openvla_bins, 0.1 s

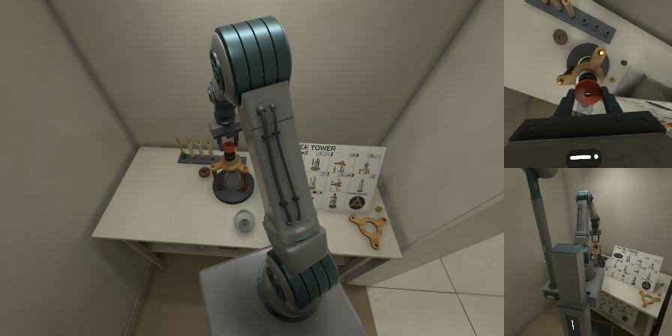R -89 -86 803, 0 62 79, 91 -33 26, 50. Base. Head -19 52. Camera 861, 0 -62 -79

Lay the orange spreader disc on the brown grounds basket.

128 129 129 128 128 128 92 128 128 128 128 128
